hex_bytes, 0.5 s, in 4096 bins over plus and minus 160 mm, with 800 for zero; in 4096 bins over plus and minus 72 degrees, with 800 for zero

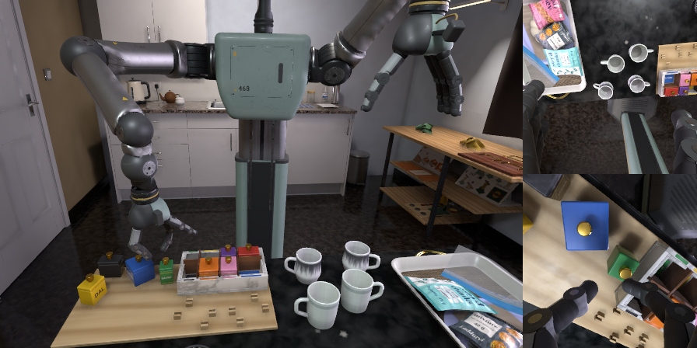R -259 455 638, 3 100 5, 68 -6 73, 25, tips 0 -22 145, 23 101 130, 0 21 146, -23 103 129. L 274 67 558, 0 100 0, -100 0 4, 126, tips 0 76 145, 23 -74 147, 0 -74 147, -23 -74 147. Base. Camera 1322, 1 35 94, 100 -2 0

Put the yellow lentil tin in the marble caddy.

ADD2A57BB7FC827527CD4800800800800800800800800800800800800800800800800800800000800800800800800800800800800800800800800800800
